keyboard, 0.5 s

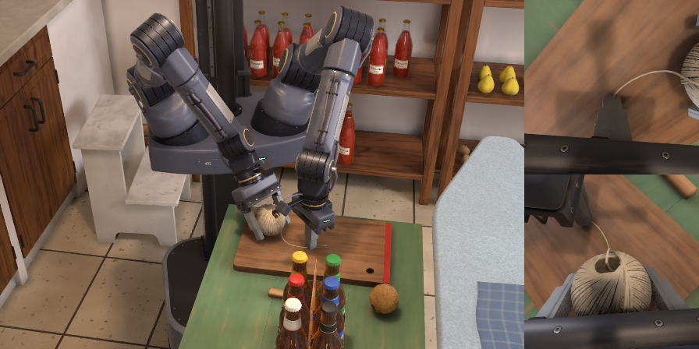R 21 1062 1296, 39 82 -42, -73 0 -69, 79. L 112 1074 1250, 0 100 0, -52 0 86, 0. Base. Camera 1884, 0 57 82, 100 0 0

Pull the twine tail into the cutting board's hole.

R> x3 L> d12 r22 s6 e25
